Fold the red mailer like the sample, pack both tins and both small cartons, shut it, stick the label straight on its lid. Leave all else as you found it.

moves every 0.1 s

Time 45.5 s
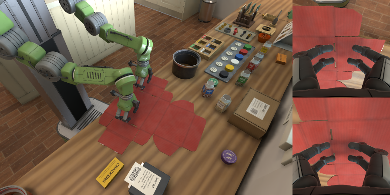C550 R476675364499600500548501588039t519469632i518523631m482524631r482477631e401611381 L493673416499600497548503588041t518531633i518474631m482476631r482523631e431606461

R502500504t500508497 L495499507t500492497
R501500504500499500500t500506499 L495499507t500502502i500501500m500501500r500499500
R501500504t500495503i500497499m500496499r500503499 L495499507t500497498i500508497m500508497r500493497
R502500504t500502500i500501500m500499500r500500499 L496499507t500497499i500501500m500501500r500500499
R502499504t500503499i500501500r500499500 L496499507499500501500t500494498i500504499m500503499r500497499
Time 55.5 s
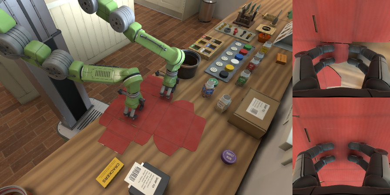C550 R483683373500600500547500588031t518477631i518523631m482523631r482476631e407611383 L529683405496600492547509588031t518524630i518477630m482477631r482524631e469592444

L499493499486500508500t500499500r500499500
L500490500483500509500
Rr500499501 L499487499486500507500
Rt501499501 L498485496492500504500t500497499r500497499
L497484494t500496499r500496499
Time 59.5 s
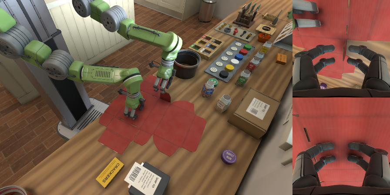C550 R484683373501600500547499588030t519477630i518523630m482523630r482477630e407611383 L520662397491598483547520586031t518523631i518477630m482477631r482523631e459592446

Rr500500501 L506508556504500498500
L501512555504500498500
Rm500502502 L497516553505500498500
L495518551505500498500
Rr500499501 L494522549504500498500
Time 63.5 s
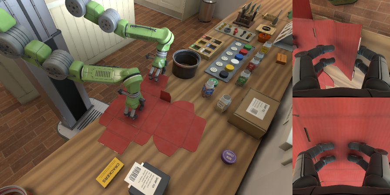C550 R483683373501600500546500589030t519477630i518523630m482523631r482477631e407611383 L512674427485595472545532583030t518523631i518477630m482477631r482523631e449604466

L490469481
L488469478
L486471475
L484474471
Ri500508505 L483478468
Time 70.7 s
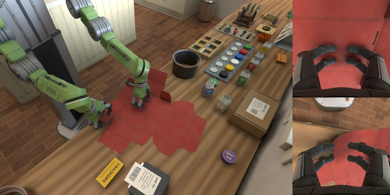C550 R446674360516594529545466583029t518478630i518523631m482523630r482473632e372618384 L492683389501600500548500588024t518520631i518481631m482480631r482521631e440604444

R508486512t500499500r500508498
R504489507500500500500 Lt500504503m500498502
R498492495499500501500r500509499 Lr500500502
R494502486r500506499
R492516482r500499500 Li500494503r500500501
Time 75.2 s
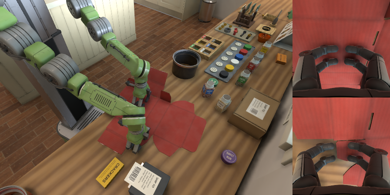C550 R490683331504600508547492588029t518478630i518523631m482523630r482477630e421599360 L492684389501600500548500588015t518516628i518486628m482485628r482515628e440604444

hold
R500501501
R501501503
R504501508
R504499509504500498500t500499501r500500501
R502496505510500495500
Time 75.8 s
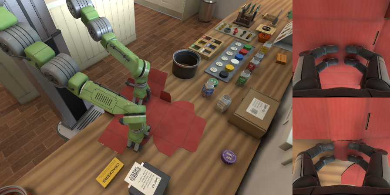C550 R491683333505599509547490588031t518475631i518523631m482523630r482475631e422599360 L492684389501600500548499588015t518516628i518486628m482485628r482516628e440604444

R500493502515500492500
R500490502516500491500t500503499
R501487503512500493500r500504499
R502484505507500496500t500504498
R504483508t500505498
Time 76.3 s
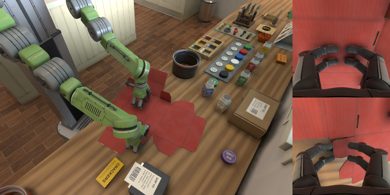C550 R491678334516594529545467583033t518474632i518523631m482523630r482475632e418599355 L492684389501600500548499588015t518517628i518486628m482485628r482516628e440604444

R505484511t500505498r500505498
R506485513t500503498i500499499r500504498
R506487514t500504499i500496498m500496499r500505498
R503490508500500501500i500494498m500495498r500506498
R496493496499500501500r500505499
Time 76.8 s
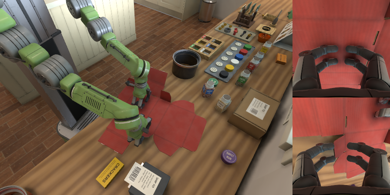C550 R493670338516594529545467583028t518477629i518521629m482522630r482477629e418598358 L492684389501600500548499588016t518517628i518485628m482485628r482516628e440604444

R491502486t500503500m500496499r500505499
R490516482t500498501i500505502m500504502r500497502
R492528487t500498501
R497531494
R502523503
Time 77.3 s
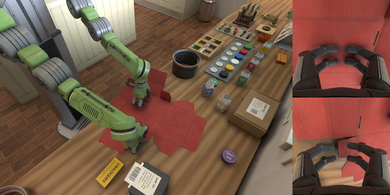C550 R490679332515594529545467583029t518477631i518522631m482522630r482478630e418599354 L492684389501600500548499588016t518517628i518485628m482484628r482516628e440604444

R506511511r500499500
R508499516
R509490519
R510482520
R512475523
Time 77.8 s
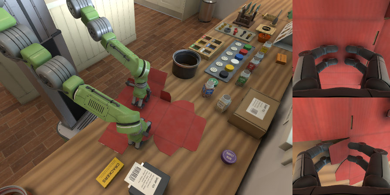C550 R494678339516595528545468583030t518477631i518523631m482523631r482477631e419599358 L492684389501600500548499588016t518517628i518485628m482484628r482516628e440604444

R514477527
R518483532
R518496534501500500500
R518508532504500498500
R513519526505500498500
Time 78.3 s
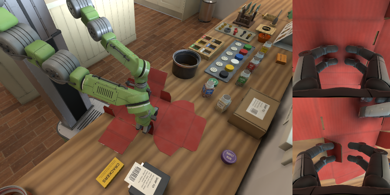C550 R502673354516594530545466583031t518476631i518523631m482523631r482477631e422598365 L492684389501600500548500588016t518516628i518485628m482484628r482516628e440604444

R508524515
R503522507
hold
hold
R499503501r500499501
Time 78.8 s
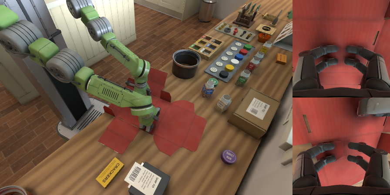C550 R505680358517593532544464582029t518478630i518523631m482523631r482478630e426597365 L492684389501600500548499588016t518517628i518485628m482484628r482516628e440604444

hold
R500491502499500501500
R503470505495499502500
R500454501492499504500r500499501e495498511
R491453491491500505500
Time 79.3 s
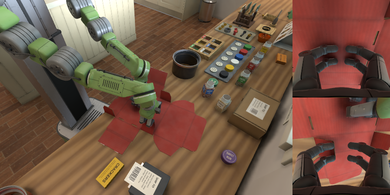C550 R504667359513596525545472585030t518477631i518523631m482523631r482477631e424597368 L492684389501600500548500588016t518516628i518485628m482484628r482516628e440604444

R478467478492500504500
R468485467494500503500
R460500463496500503500r500500499
R458505462497500503500
R456509465497500503500
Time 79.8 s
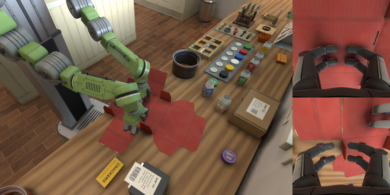C550 R487663342509598516546482587030t518477631i518523631m482523631r482477630e413601366 L492684389501600500548499588016t518516628i518485628m482484628r482516628e440604444

R455513469496500503500
R454517474496500503500
R454519477496500503500
R456523479496500503500
R460529481496500502500
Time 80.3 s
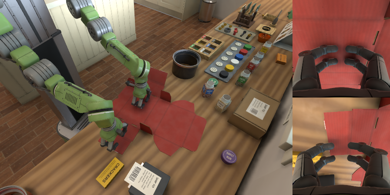C550 R464673329505599509547489588030t518477631i518523631m482523631r482477630e398609366 L492684389501600500548500588016t518516628i518485628m482484628r482516628e440604444

R472531487497500502500
R487530495
R498522500
R500511501
hold
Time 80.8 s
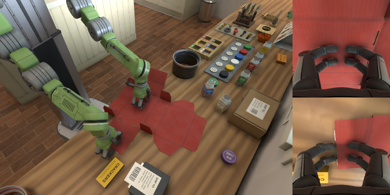C550 R458683326504600508547492588030t518477630i518523631m482523630r482477630e394614367 L492684389501600500548500588016t518516628i518485628m482484628r482516628e440604444

hold
R502501506
R503500510501499499500
R502497508507499496500
R501494503513500493500
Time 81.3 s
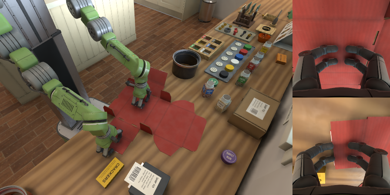C550 R459683328507599513546485588032t518475631i518523631m482523631r482475631e394614367 L492684389501600500548499588016t518517628i518485628m482484628r482516628e440604444

R500491501516501492500r500502500
R501487501515500492500
R502483504509500495500t500503499r500503500
R504479508504500498500
R507479512t500505498r500504499
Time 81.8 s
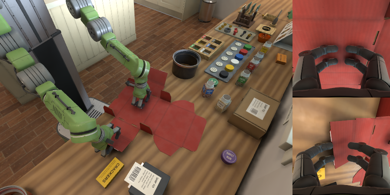C550 R459674329515594529544467583033t518474632i518523631m482523631r482475631e393611363 L492684389501600500548499588016t518517628i518485628m482485628r482517628e440604444

R508481516r500505499
R510483518t500506498
R510486518r500505500
R504489508500500500500t500505499
R497492495
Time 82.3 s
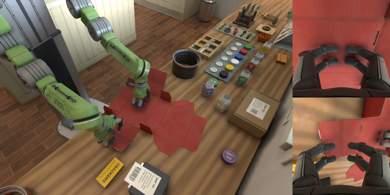C550 R462667334515595529544468584027t518480630i518523631m482523631r482479630e393609365 L492684389501600500548499588016t518517628i518485628m482484628r482516628e440604444

R493502486t500499500r500500501
R492515484500500500500t500497501r500498500
R491523484
R492524486r500498500
R495526491
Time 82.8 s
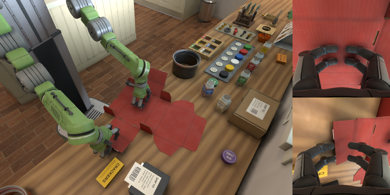C550 R458676326515594529544467584029t518477630i518523631m482523631r482478631e393610362 L492684389501600500548499588016t518517628i518485628m482484628r482516628e440604444

R499527499
R504517508
R507505514
R509494518
R509487519
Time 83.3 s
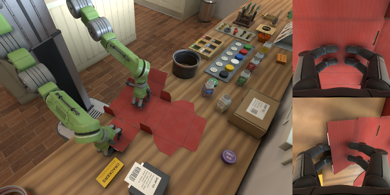C550 R461680331515595528544468584030t518477630i518523631m482523631r482477631e393612363 L492684389501600500548499588016t518517628i518485628m482484628r482516628e440604444

R510479518
R510473518
R511469519
R511469521
R513470524
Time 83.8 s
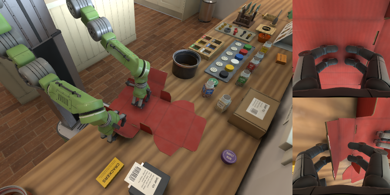C550 R465667340515595528544468584030t518477631i518523631m482523631r482476631e393609368 L492684389501600500548499588016t518517628i518485628m482484628r482516628e440604444

R514472528
R516477531
R517482533
R517488532
R516492529
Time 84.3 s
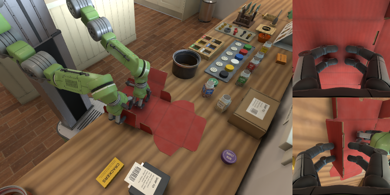C550 R474656357515595528544468584030t518477630i518523631m482523631r482477631e396605373 L492684389501600500548499588016t518517628i518485628m482484628r482516628e440604444

R510496518
R504499507
R500500501500500500500
hold
R499497498
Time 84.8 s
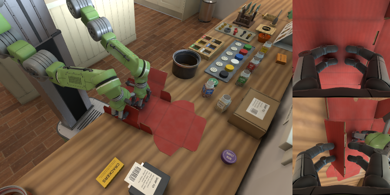C550 R476655360515595528544468584030t518477630i518523631m482523631r482477631e397605374 L492684389501600500548499588016t518517628i518485628m482484628r482516628e440604444

R495483490503500499500
R491468483506500497500
R491464483510500495500
R492471490511500494500
R487492501502500499500
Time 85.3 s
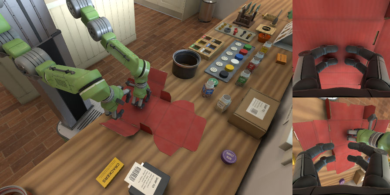C550 R472641354522589540542455579030t518477630i518523631m482523631r482477631e395599370 L492684389501600500548499588016t518517628i518485628m482484628r482516628e440604444

R479511512490500506500
R472520521484500509500
R468519525483500510500
R465517528483500510500
R464517529484500509500
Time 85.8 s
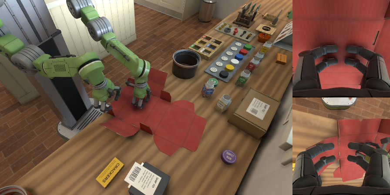C550 R456650365507599513547485587030t518477630i518523631m482523631r482477631e382604381 L492684389501600500548500588016t518517628i518485628m482484628r482516628e440604444

R468524526486499508500
R474530521489499507500
R485522512493500504500
hold
hold
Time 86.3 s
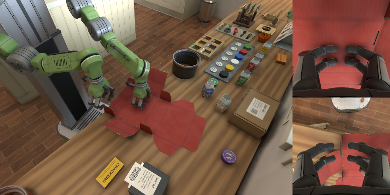C550 R446659371500600499547501588030t518477630i518523631m482523631r482477631e372608387 L492684389501600500548500588016t518517628i518485628m482484628r482516628e440604444

hold
R500514500t500501500i500499500m500499500r500501500 L497512502
R500528500t500505498i500493497m500493497r500507497 L497516502
R499531499t500503500i500498500m500498500r500502500 L497520503
R501524499t500503499i500495498m500495498r500505498 L497523503
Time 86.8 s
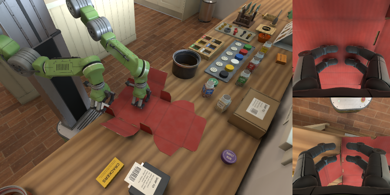C550 R446669371500600499547501588023t518481630i518519630m482519629r482481630e372611387 L492684389502600499548500588016t518517627i518485627m482484628r482517628e440604444

R502514499t500508497i500488495m500488495r500512495
R502506499t500499500i500499500m500499500r500501500 L497523503
Rt500503499i500493498m500494498r500507498 Lt500500503i500498503m500499502r500500502
Rt500496503i500506504m500507504r500494504 Li500499503r500499502
Rt500498502m500505503 Lt500499503i500500503m500500502r500498502
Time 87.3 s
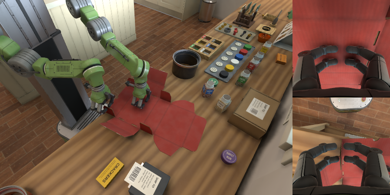C550 R445671372500600499547501588016t518483630i518514629m482515629r482486629e371613387 L492684389502600499548500588017t518517626i518485626m482484627r482517627e441604443

Li500501503m500502502r500497502
R504502498i500503501r500497501 Lt500498502i500502502r500496501
R505502497 Lr500497501
R505502497 Lt500499503i500501503
Li500499504m500499503r500500503
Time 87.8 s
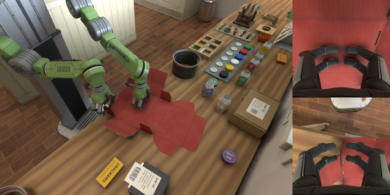C550 R446671371500600499547501588022t518481631i518519631m482519631r482481631e372613387 L492684389502600499548500588014t518516626i518486626m482486626r482515626e441604443

Lt500501504i500498504m500498503r500501503
Li500497504m500497503r500502503
Rm500493503r500507503 Lt500502504i500496504
Lm500496504r500503504
Rm500490497r500510497
Rm500488494r500512494 Lt500502505i500496505
Rm500488494r500512494
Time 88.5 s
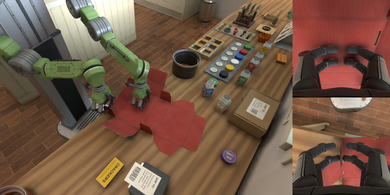C550 R446671371500600499547501588022t518481631i518519631m482509630r482491630e372613387 L492684389502600499548500588014t518516626i518486626m482486626r482514626e441604443

Rm500490496r500510496 Lr500504504
Rm500489495r500511494
Rm500489494r500511493 Lm500496504
Rm500489493
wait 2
R510498495
R518495492
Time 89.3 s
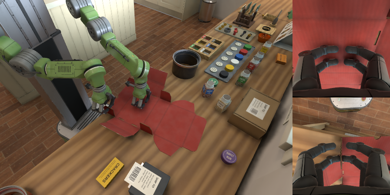C550 R447671371500600499547501588022t518481631i518519631m482507630r482493630e373612387 L492684389502600499548500588014t518516626i518486626m482486626r482514626e441604443

R524496489
R525498488 Lt500503505
R525502488
R525505488
R524509488
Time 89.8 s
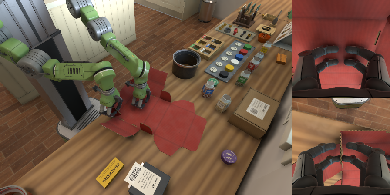C550 R458670365500600499547501588022t518481631i518519631m482507630r482493630e384611384 L492684389502600499548500588014t518516626i518486626m482486626r482514626e441604443

R522512488
R520515489
R518517491
R514518493
R510516495
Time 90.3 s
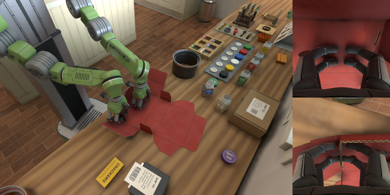C550 R466677361500600499547501588022t518481631i518519631m482507630r482493630e392612381 L492684389502600499548500588014t518516626i518486626m482486626r482514626e441604443

R506511497
hold
R502504499
hold
Rm500492495r500508495
R502503499m500497499r500503499
R505501498m500500501r500499500
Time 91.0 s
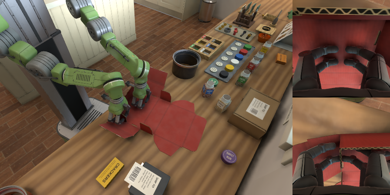C550 R466678361501600499547501588022t518481631i518519631m482507629r482493630e393612381 L492684389502600499548500588014t518516626i518486626m482486626r482514626e441604443

R518494490t500498500i500502500m500501500
R533486482t500497500i500503500m500502500r500498500
R541485478t500496500i500504500m500503500r500498500
R540490479t500499500m500510501r500490501
R537495481t500502500i500500499m500510501
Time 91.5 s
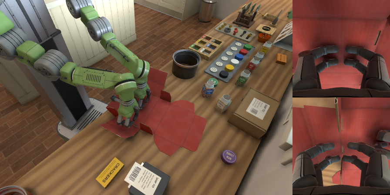C550 R480673353500600499547501588029t518478631i518522631m482511630r482489630e408606376 L492684389502600499548500588014t518516626i518486626m482486626r482514626e441604443

R536498481500499500500t500503500i500498500
R535500481i500497500
R533500483500500500500
R522500489
Ri500499500
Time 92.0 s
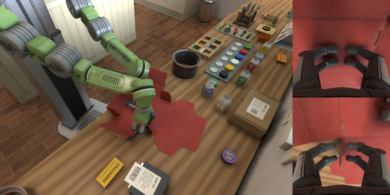C550 R495672346499600500547501589023t518480631i518520631m482519631r482481631e425595369 L492684389502600499548500588014t518516626i518486626m482486626r482514626e440604443

hold
hold
hold
hold
R502503499
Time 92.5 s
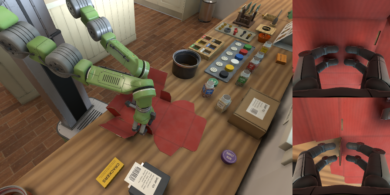C550 R496671345500600499547501589023t518480631i518519631m482519631r482481631e425595369 L492684389502600499548500588014t518516626i518486626m482486626r482514626e441604443

R502503500
hold
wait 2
Rm500493503r500507503
Rm500490498r500510498
Rm500490497r500510497
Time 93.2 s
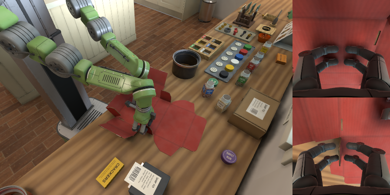C550 R496672345500600499547501589023t518480631i518519631m482512631r482488632e425595369 L492684389502600499548500588014t518516626i518486626m482486626r482514626e441604443

Rm500489495r500511495
Rm500490496r500510496
Rm500490497r500510496
Rm500490496r500510495
Rm500490495
Rr500511494
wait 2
R495498504
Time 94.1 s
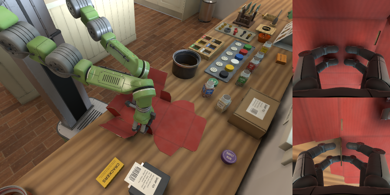C550 R496672345500600499547501588023t518481631i518519631m482507630r482493630e425595369 L492684389502600499548500588014t518516626i518486626m482486626r482514626e441604443

R487494509
R482494512
R480497512
R479501512
R478504512
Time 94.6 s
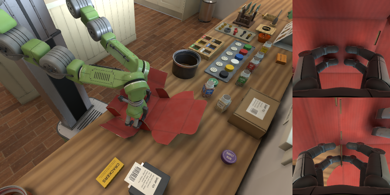C550 R487668351501600499547500588023t518481631i518519631m482507630r482493630e414601373 L492684389502600499548500588014t518516626i518486626m482486626r482515626e440604443

R478508512
R480512511e479515508
R482516510
R483518509
R488520507
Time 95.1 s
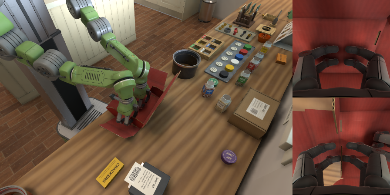C550 R478672356501600499547500588023t518481631i518519631m482507630r482493630e404607377 L492684389502600499548500588014t518516626i518486626m482486626r482514626e440605443

R494518504
R498513502
R500509500
hold
hold
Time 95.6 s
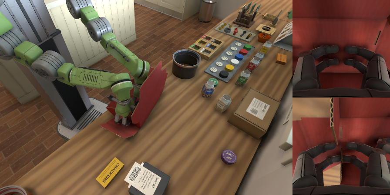C550 R475676357501600499547500588023t518481631i518519631m482508630r482493630e401609378 L492684389502600499548500588014t518516626i518486626m482486626r482515626e441605443

L498500505
R502506499 L498478506501499502500
R502505499 L498458508
L495447513i500498501m500498501
L488452524
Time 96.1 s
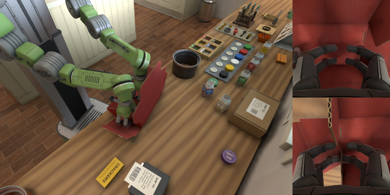C550 R476677357500600499547500588023t518481631i518519631m482507630r482493629e401609378 L491671392500600500547500588021t518519631i518482630m482482630r482518630e437602448

L484460534
L486474544
L490488549
L493506541
L496519528
